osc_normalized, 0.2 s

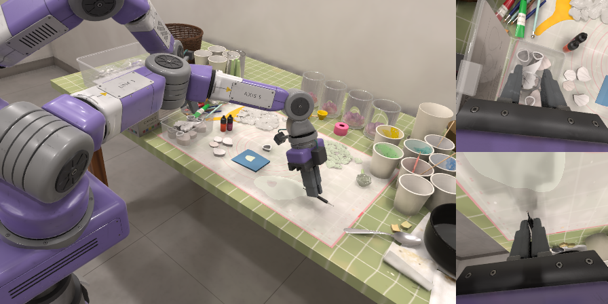R 557 -367 49, -1 -42 -91, 100 -3 0, 8. L 564 94 102, 45 13 -88, 19 -98 -5, 32. Camera -110 -636 629, 63 52 -57, 67 -74 5

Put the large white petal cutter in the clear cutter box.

[-0.004, -0.024, -0.017, -0.011, 0.000, 0.001, 0.85, 0.000, 0.002, 0.000, 0.000, 0.000, 0.000, 0.38]
